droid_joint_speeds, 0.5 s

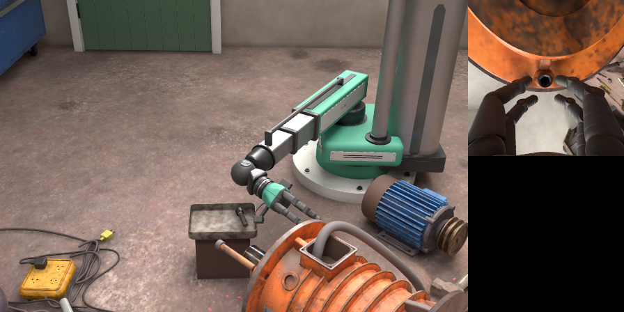R joints -59 105 105 81 -79 135, 231 754 304, -72 67 -15, -38 -58 -72, 36, tips 18 -29 148, 18 23 146, -18 22 147, -18 -22 146. Torso joints 12. Camera 349 1907 1184, 6 -86 -51, -100 -6 -1

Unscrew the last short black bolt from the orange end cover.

[0.00, 0.007, 0.007, 0.04, 0.01, 0.89, 0.83, 0.001, 0.023, -0.003, 0.000, -0.014, -0.001, 0.000, -0.013, 0.000, 0.000, 0.010, 0.001, 0.000]
